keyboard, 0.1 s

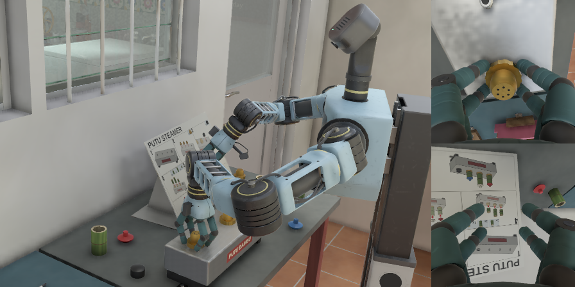R 2 620 1531, -57 82 0, -25 -18 -95, 46, tips 19 -31 131, 19 31 131, -19 31 131, -19 -31 131. L -4 710 1221, -1 100 0, 74 1 -68, 33, tips 20 24 130, 19 -25 131, -19 -23 131, -19 24 131. Base. Camera 826, 2 33 94, 100 -7 0

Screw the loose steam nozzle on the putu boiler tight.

R> x1 L> q11 z12 thumb 0 2 0 middle 0 -1 0 ring 0 1 0
